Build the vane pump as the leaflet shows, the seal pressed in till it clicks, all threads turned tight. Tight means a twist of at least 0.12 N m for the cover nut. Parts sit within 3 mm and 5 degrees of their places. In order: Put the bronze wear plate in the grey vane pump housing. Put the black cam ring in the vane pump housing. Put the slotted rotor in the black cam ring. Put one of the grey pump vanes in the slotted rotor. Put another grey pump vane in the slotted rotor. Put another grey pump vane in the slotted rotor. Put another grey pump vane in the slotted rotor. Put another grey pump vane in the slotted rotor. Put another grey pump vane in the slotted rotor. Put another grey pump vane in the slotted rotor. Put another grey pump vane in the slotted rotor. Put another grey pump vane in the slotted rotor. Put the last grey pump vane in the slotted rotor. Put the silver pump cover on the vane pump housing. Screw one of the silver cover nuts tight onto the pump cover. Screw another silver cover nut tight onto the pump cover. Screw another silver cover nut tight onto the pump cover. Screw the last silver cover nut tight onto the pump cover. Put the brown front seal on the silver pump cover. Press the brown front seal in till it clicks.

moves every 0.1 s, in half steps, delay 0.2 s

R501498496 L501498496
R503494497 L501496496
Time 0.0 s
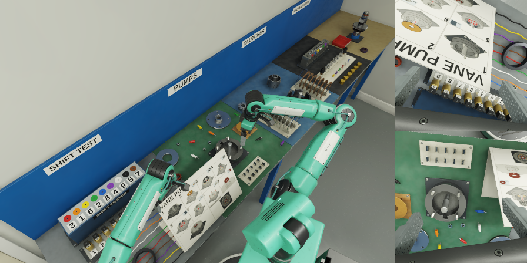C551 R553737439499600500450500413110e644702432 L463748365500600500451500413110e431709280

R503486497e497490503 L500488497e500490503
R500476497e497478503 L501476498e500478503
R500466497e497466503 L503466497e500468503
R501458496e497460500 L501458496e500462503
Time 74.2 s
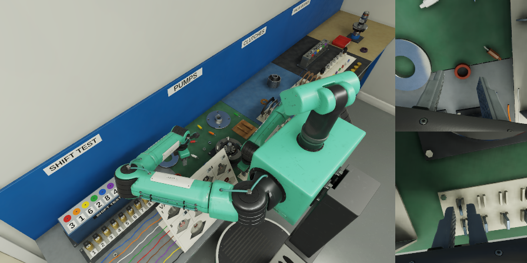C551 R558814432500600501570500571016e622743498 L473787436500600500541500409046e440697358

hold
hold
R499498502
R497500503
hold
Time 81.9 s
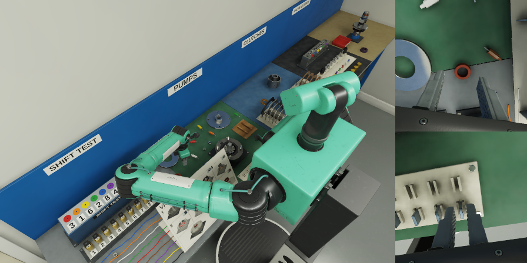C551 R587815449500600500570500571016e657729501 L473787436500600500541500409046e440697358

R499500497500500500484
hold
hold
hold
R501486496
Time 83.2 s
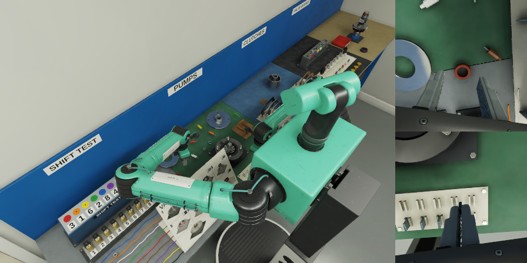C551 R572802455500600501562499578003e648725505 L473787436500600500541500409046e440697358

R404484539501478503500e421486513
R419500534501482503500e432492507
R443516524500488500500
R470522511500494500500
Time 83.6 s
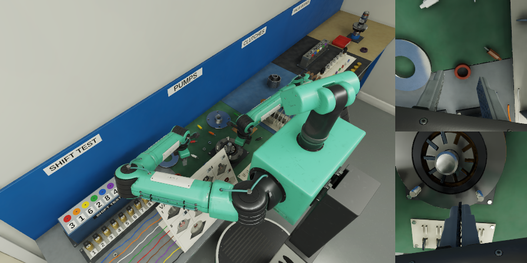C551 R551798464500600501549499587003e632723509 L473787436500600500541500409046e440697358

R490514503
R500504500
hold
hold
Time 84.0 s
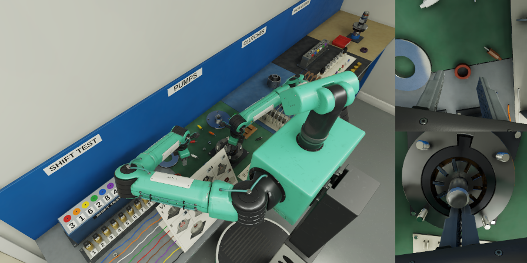C551 R545802466500600501545499589003e625724508 L473787436500600500541500409046e440697358

hold
R503502499500496500500
R504504500
R504508500500496500500
R504512500
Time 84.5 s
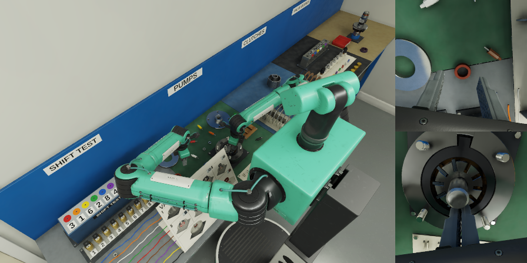C551 R545802466500600501545500589003e625724508 L473787436500600500541500409046e440697358

R500518500
R498520499
R498514499
R499506497
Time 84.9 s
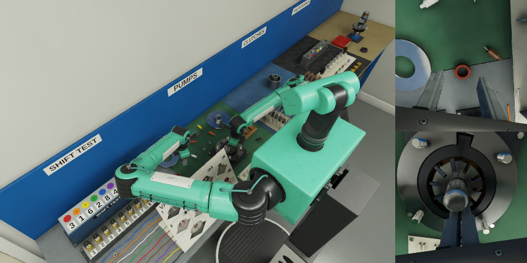C551 R546805467500600501543500590003e625725508 L473787436500600500541500409046e440697358

hold
R501500498
hold
hold
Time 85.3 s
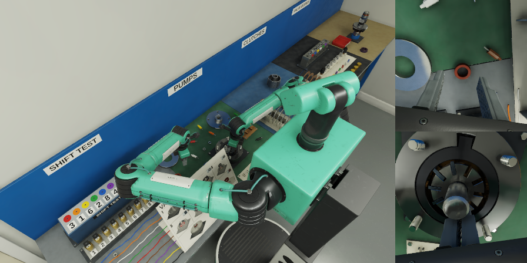C551 R545807467500600501543500590003e625726507 L473787436500600500541500409046e440697358

R501500498500500500513
hold
hold
hold
R501486498
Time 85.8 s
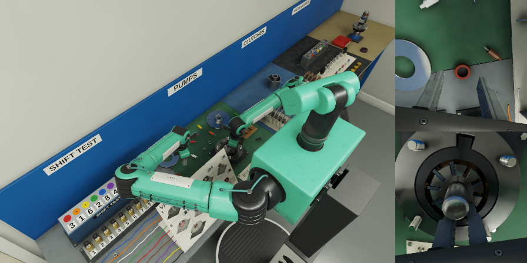C551 R545807467500600501543500590016e625726507 L473787436500600500541500409046e440697358

R501460496
R513440490500504500500
R533438477500508500500
R556452462500514500500
R577478449500520500500
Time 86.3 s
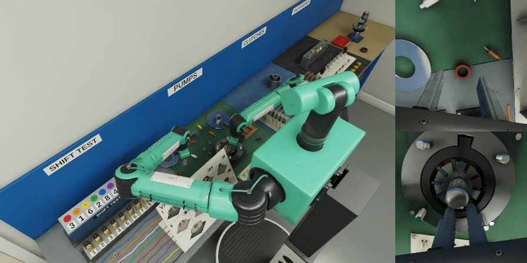C551 R546800466500600500544500590016e626724509 L473787436500600500541500409046e440697358

R590504442500524500500e553508491
R592520438500526500500
R589532439500524500500
R585544439500522500500
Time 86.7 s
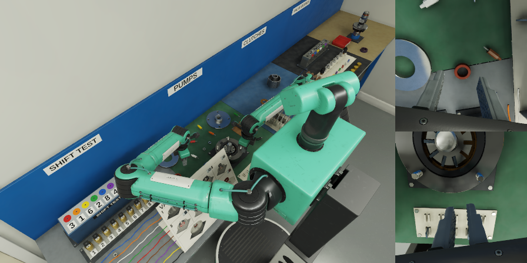C551 R561795457500600501555500583016e636723508 L473787436500600500541500409046e440697358

R571554451500520500500
R548562466501514498500
R527560481e508524486
R509548493500502500500e499514493
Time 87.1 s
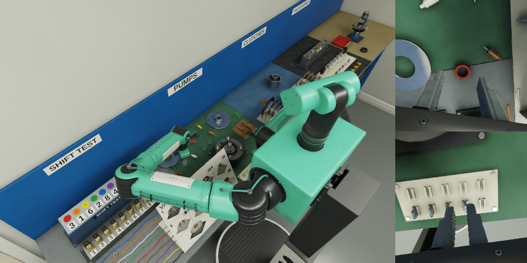C551 R578804445499600501568500573016e647730503 L474787436500600500541500409046e440697358

R501532498
R501516498
R501504498
hold
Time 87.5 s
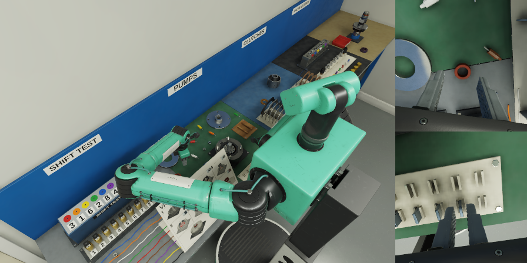C551 R581814443500600501571499571016e649734501 L473787436500600500541500409046e440697358

hold
hold
R501500498500500500484
hold
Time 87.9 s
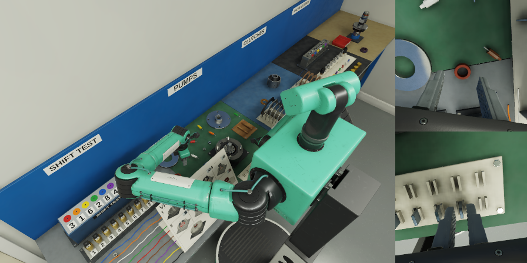C551 R581815443500600501570499571016e649734501 L473787436500600500541500409046e440697358

R501498498
hold
R501486498
R501466498
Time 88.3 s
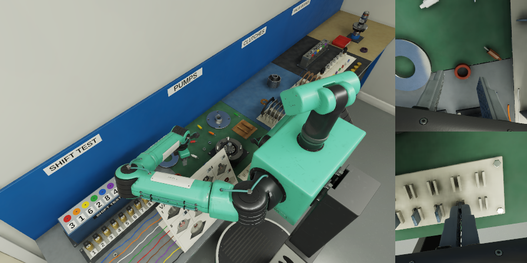C551 R581815443500600501570500571003e649734501 L473787436500600500541500409046e440697358

R493452506500494500500
R479452515500482500500
R461452532500468500500
R440450547500452500500e454452533
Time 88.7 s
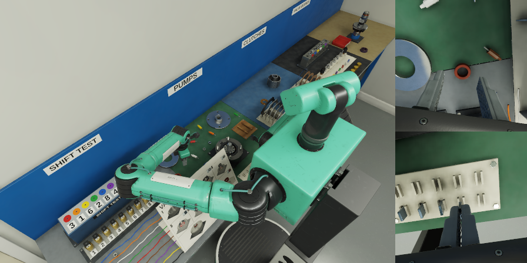C551 R580808444500600501568500573003e649732502 L474787436500600500541500409046e440697358

R427448559500442500500
R421448561501438498500
R421456563500438500500
R421466563500436500500
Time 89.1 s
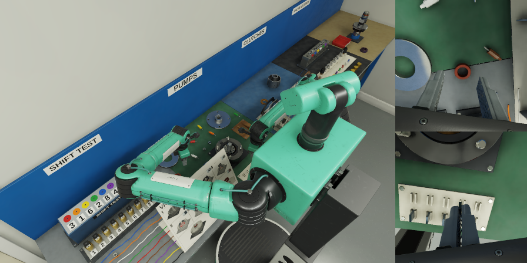C551 R567798455500600500539500592003e641723508 L473787437500600500541500409046e440697358

R429488558500442500500
R442514548502452501500e454484507
R459536533501466503500
R478544517502480501500
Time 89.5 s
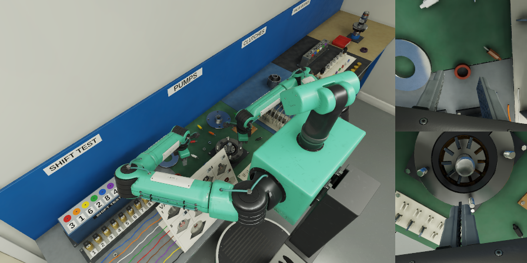C551 R551793467500600500497500600003e630715511 L473787436500600500541500409046e440697358

R493538506500492500500
R500522500
hold
R501500498
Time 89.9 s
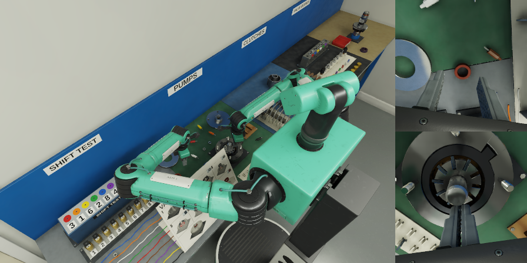C551 R547801471500600500484500599003e625717511 L473787436500600500541500409046e440697358

hold
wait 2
R500498500500498500500
R502500501500496500500
R502506501
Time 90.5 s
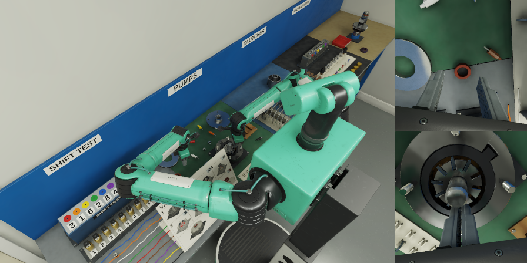C551 R547802471500600500484500599003e625717511 L473787436500600500541500409046e440697358

R501514498
R499518497
R497518497
R499514497
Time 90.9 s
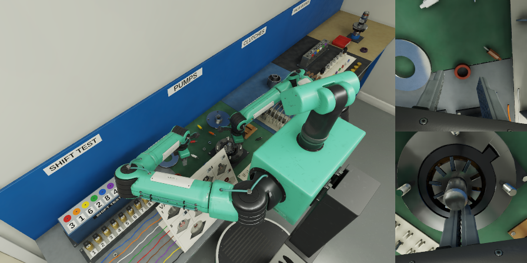C551 R547804472500600500482500598003e625718511 L473787436500600500541500409046e440697358

R499508497
hold
hold
hold
